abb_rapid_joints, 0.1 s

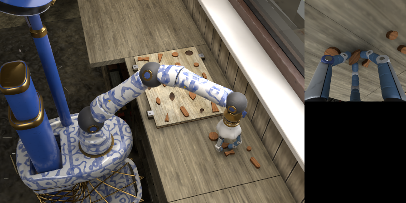R joints -1 46 -56 63 37 88 42, 553 -245 818, 0 1 -100, 3 -100 -1, 27, tips 0 -20 147, 19 11 147, -20 12 147. Torso joints 273. Base. Camera 90 -921 1943, 16 64 -75, 97 -25 0
MoveAbsJ [-0.9,45.7,-55.9,63.1,36.6,88.0,41.6], vmax, fine, tool0;
g_MoveTo 27.5;
Set_thumb [0.0,-20.1,147.0];
Set_index [19.3,11.3,146.8];
Set_middle [-19.6,11.5,147.1];
Set_torso [273.3];
Set_base [0.0,0.0,0.0];

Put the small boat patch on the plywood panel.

g_MoveTo 11.0;
Set_thumb [0.0,-15.7,145.0];
Set_index [13.8,8.7,145.9];
Set_middle [-13.0,7.0,145.1];
Set_base [0.0,-0.1,0.0];
